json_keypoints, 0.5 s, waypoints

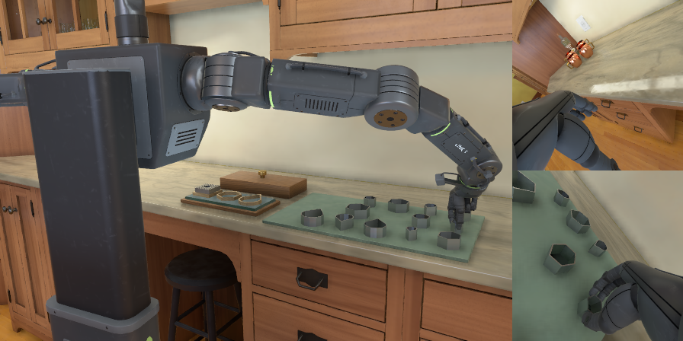R 439 -634 34, 0 0 -100, 98 22 0, 22, tips 13 21 105, 20 56 106, 5 56 106, -8 33 55, -18 33 50. L 268 540 201, 0 0 -100, -71 -70 0, 81, tips 13 10 103, 18 -89 104, 3 -90 105, -11 -90 102, -24 -88 86. Base. Camera -660 -617 403, 88 42 -22, 43 -90 -3
{"right": {"points": [438.4, -633.7, 154.2, 418.1, -638.3, 34.2, 459.0, -629.0, 34.2], "thumb": [12.8, 21.5, 104.7], "index": [20.0, 56.2, 105.7], "middle": [5.0, 56.0, 105.9], "ring": [-8.0, 33.4, 55.5], "little": [-17.9, 33.3, 50.1]}, "left": {"points": [267.6, 540.3, 321.2, 232.3, 504.6, 201.1, 303.8, 575.4, 201.2], "thumb": [12.7, 10.4, 103.3], "index": [17.7, -89.0, 104.3], "middle": [3.3, -89.5, 105.3], "ring": [-10.5, -90.1, 102.1], "little": [-23.6, -87.9, 85.7]}, "base": [0.0, 0.0, 0.000]}

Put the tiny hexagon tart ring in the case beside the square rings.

{"right": {"points": [438.8, -633.7, 160.2, 427.1, -636.3, 40.2, 450.0, -631.0, 40.2], "thumb": [15.0, 45.4, 96.0], "index": [18.7, 44.4, 101.0], "middle": [4.2, 43.9, 100.1], "ring": [-7.9, 33.4, 51.0], "little": [-17.0, 33.3, 46.6]}, "left": {"points": [268.0, 540.7, 320.8, 232.7, 505.0, 200.8, 304.2, 575.8, 200.9]}, "base": [0.2, 0.0, 0.000]}
